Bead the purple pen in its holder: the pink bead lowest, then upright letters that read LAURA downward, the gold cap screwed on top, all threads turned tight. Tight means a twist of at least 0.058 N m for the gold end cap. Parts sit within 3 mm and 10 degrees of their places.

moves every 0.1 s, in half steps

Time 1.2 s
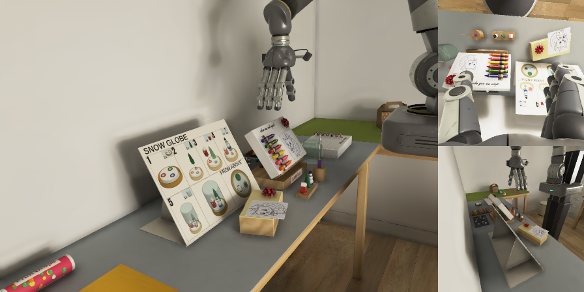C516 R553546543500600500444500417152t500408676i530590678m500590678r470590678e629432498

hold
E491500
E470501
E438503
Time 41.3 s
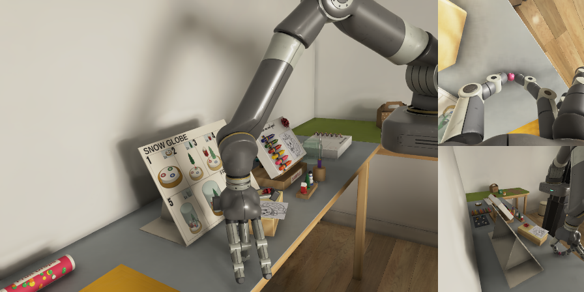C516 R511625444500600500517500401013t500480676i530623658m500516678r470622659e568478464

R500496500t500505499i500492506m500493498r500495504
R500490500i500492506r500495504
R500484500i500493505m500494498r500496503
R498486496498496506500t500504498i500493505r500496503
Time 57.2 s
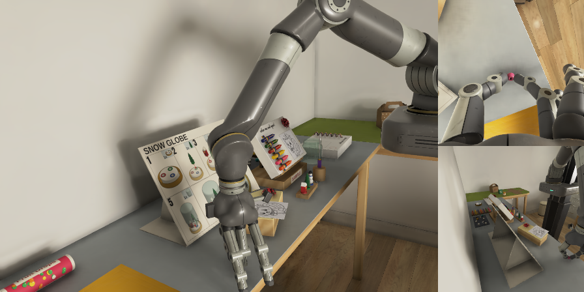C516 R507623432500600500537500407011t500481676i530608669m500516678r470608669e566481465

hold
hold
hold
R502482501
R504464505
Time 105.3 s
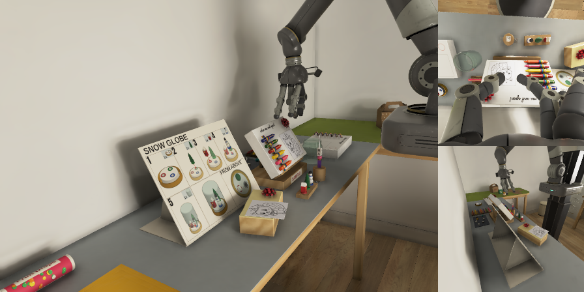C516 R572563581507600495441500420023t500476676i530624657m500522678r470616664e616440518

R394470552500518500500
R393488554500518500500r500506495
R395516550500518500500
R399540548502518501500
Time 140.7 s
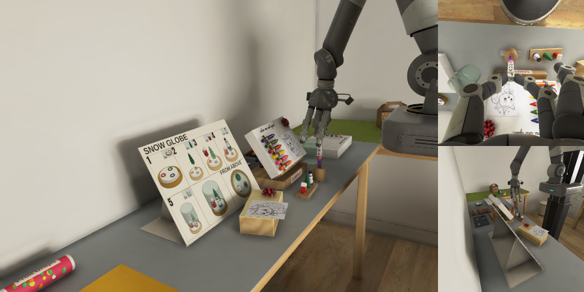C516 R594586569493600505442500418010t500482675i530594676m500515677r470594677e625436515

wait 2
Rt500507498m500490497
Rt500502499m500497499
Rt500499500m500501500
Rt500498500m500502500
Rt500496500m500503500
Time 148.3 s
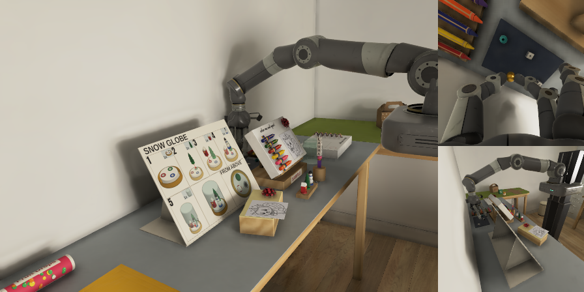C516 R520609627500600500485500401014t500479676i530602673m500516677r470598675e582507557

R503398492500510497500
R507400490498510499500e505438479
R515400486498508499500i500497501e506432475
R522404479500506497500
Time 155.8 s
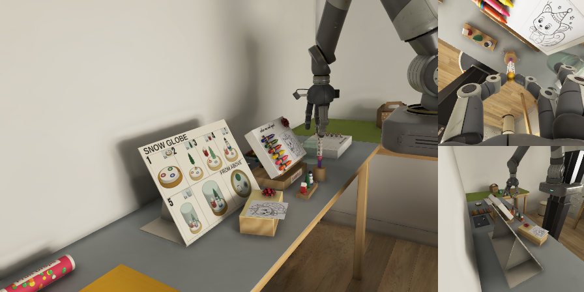C516 R594582570500600500517500599014t500480675i530594676m500517678r470595676e605441503

R500502497500606500500
R498502499500606500500
R500502500500606500500
R501502498500604500500
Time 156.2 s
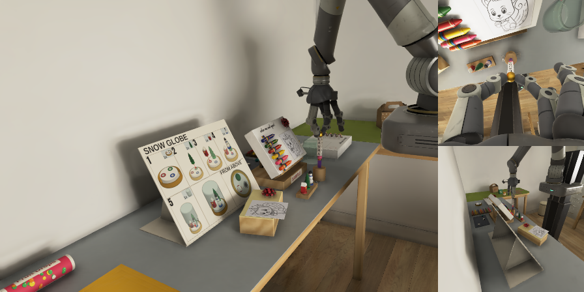C516 R594582570500600500583500555014t500480675i530594676m500517678r470595676e593447496

R501502498500604500500e439546469
R501502498500606500500
R500502500500606500500
R500502500500606500500
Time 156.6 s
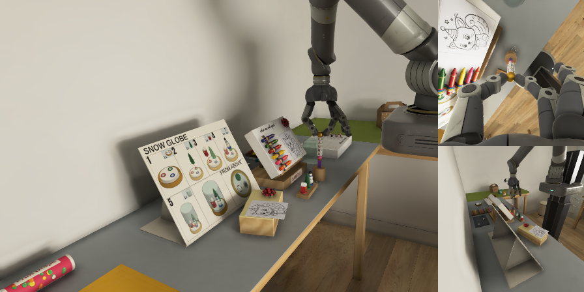C516 R595582570500600500598500478014t500480675i530594676m500517678r470595676e580458489

R500502500500602500500t500510496m500483493
R500502500500590500500
R500502500500574500500
R501502498500542500500
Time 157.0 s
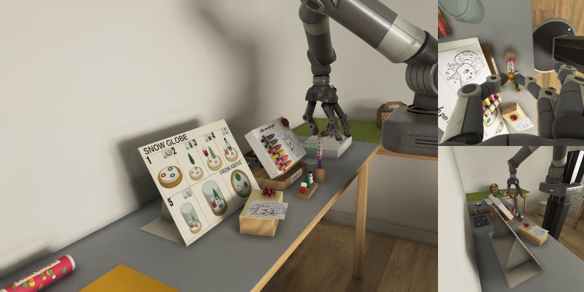C516 R594582570500600500561500421014t500480675i530594676m500517678r470595676e570470484

hold
hold
R500502500500500500500
hold
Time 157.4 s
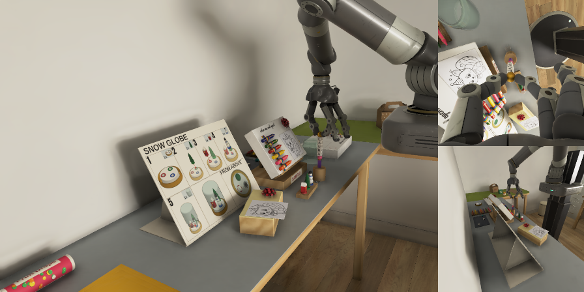C516 R594582569500600500556500417014t500480675i530594676m500517678r470595676e569471483

hold
Rt500508497m500487495
Rt500503499m500496498
Rt500499500m500501500
Rt500498500m500502500
Rt500497500m500503500
Rt500496500m500503500
Ri500502499m500503500r500502499
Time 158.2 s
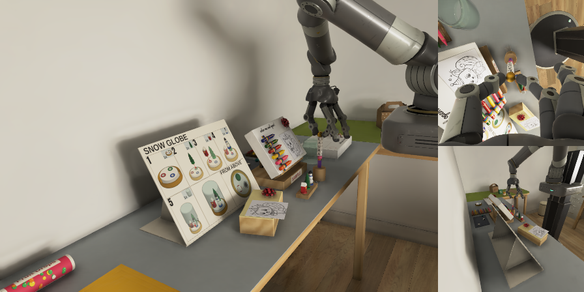C516 R594582569500600500556500417022t500476675i530594676m500521678r470595676e569471483

Rt500498500i500510495m500503500r500510495
R500500500499496502500i500519489r500519489
R502500501499468502500i500518490m500502500r500519488
R502500501500436500500i500514491r500517488
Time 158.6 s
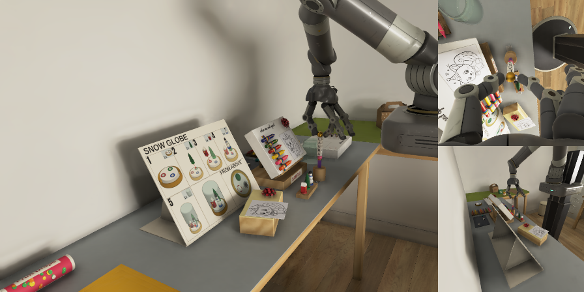C516 R594582569500600500569500428026t500475675i530613666m500524678r470613665e571469484

R502500501500412500500i500510493r500511492
R500500500500400500500t500499501i500509493r500508494
R499498502500396500500i500507494
R500498500500394500500r500502498
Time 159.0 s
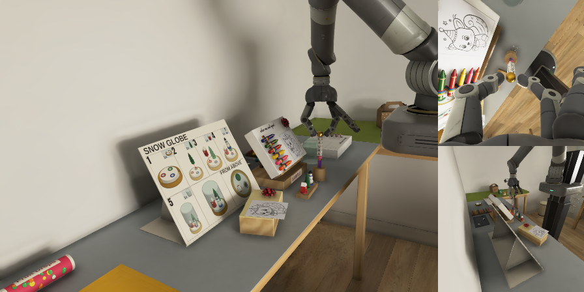C516 R594582570500600500600500496027t500474676i530623658m500524678r470624658e581457490

R500500500500392500500i500502498r500501499
R502500501500394500500
R499500502500396500500
R500500500500396500500
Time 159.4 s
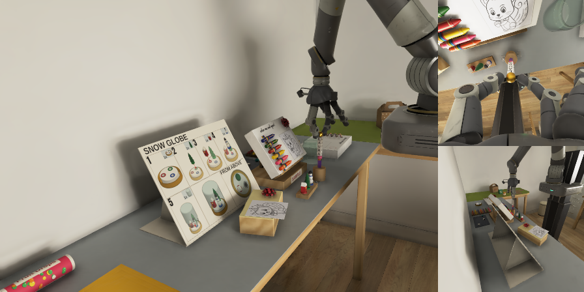C516 R594583570500600500571500570027t500474676i530624657m500524678r470624657e594447497

R500498500500394500500i500501500
R500498500500394500500
R500500500500394500500e540482523
R500500500499394502500
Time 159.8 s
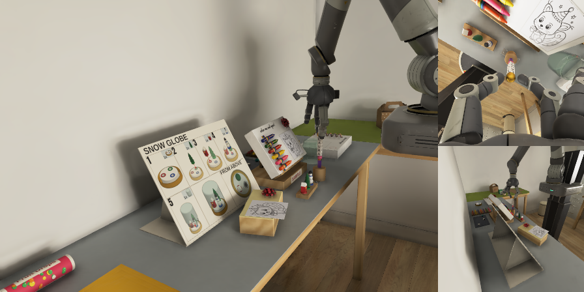C516 R594582570500600500496500600027t500474676i530625657m500524678r470624657e605441503

R498500499499396502500
R500500500500396500500
R500500500500394500500
R500500500500394500500
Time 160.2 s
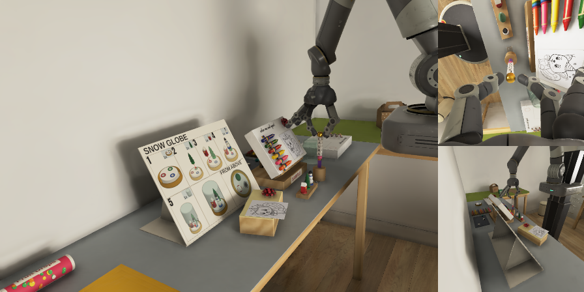C516 R594582570500600500425500566027t500474676i530625657m500524678r470624657e613438508

R500500500500394500500
R500500500500394500500e519496511
R500500500500396500500
R500500497500394500500
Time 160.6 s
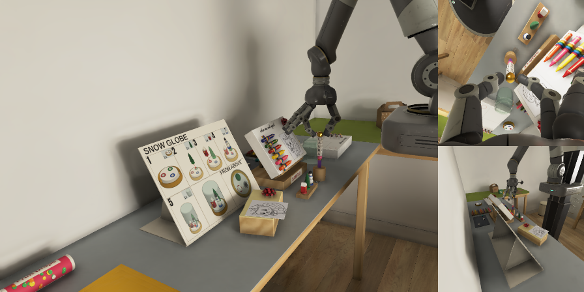C516 R594582570500600500400500491027t500474676i530625657m500524678r470624657e618437511

R501500498500394500500
R502500501500396500500
R500500500500408500500
R500500500500426500500
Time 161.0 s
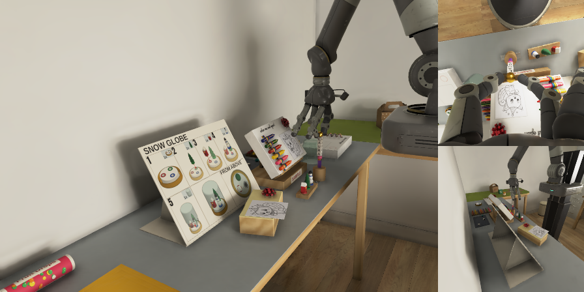C516 R594582569500600500433500426027t500474676i530625657m500524678r470624657e622436514

R500500500500458500500
R500500500
hold
hold
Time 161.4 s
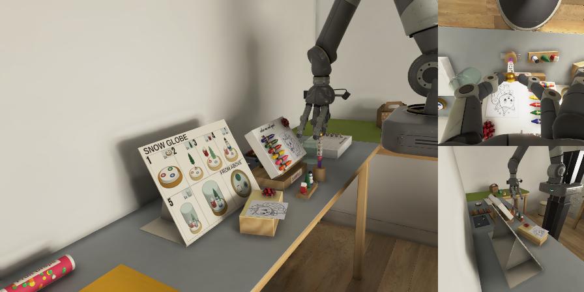C516 R594582570500600500442500418027t500474676i530625657m500524678r470624657e623436515

Rt500506500m500492500
Rm500490500
Rt500506500m500495500
Rt500503500
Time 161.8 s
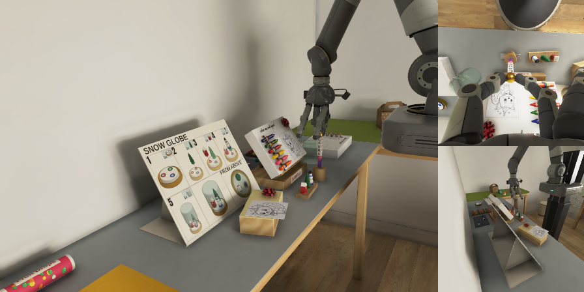C516 R594582569500600500442500419017t500478676i530625657m500518679r470624657e623436515

Rt500510496i500498502m500486494r500497502
Rt500518492i500495505m500471486r500493506
Rt500524489i500492507m500464481r500492506
Rt500522490i500492507r500492506
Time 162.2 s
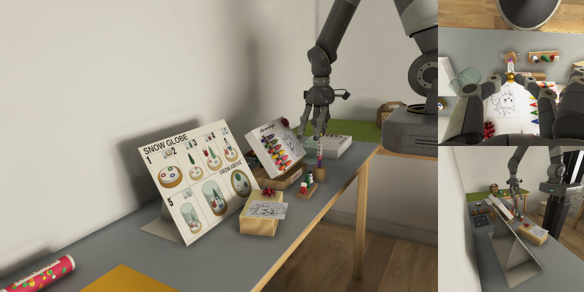C516 R594583569500600500442500419013t500480676i530619662m500516677r470617663e623436515

R500500500500516500500t500523490i500492506r500492506
R500500500500548500500i500492506r500492505
R500498500500576500500i500493505r500492505
R500500500500596500500t500522490i500493505m500466483r500492505e478502487
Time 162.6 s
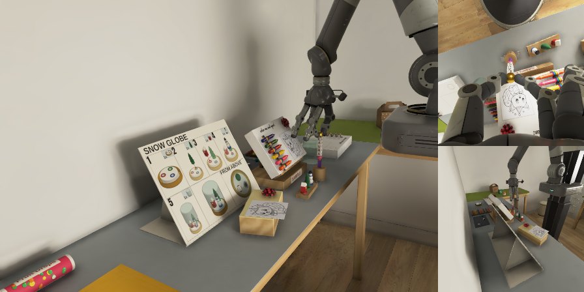C516 R594583570500600500413500450013t500480676i530610669m500516677r470608669e622436514

R500500500500604500500i500496502r500492505
R498500499500606500500m500467483r500492505
R500500500500606500500i500500499r500491504
R502500501500606500500
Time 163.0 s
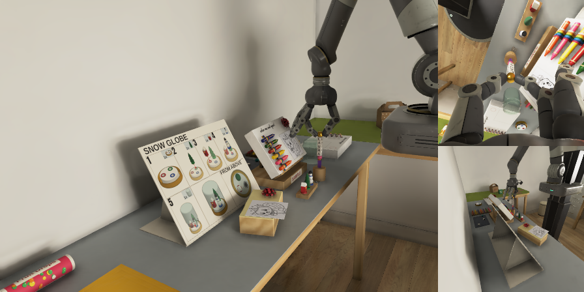C516 R594583570500600500404500529013t500480675i530602674m500516677r470597675e617437511

R500500500500608500500
R500500500498608499500e468510480
R500500500498606499500
R500500500500606500500r500499501
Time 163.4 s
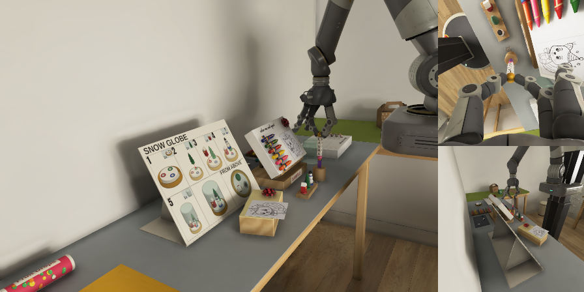C516 R594583570500600500456500590013t500480676i530602674m500516677r470595675e611439507

R503500500500606500500
R503500500500606500500e460514477
R498500499500606500500
R498500499500606500500
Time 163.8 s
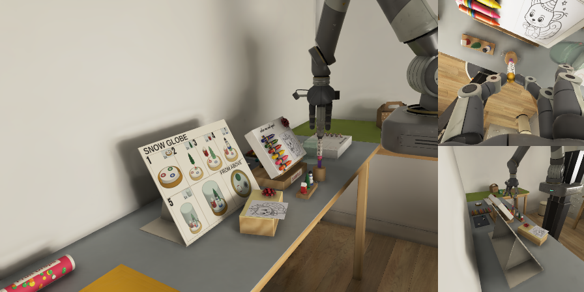C516 R594583570500600500535500593013t500480676i530602674m500516677r470594676e603442502

R501500498500606500500
R501500498500606500500
R500500500500606500500e440536467
R500500500500604500500
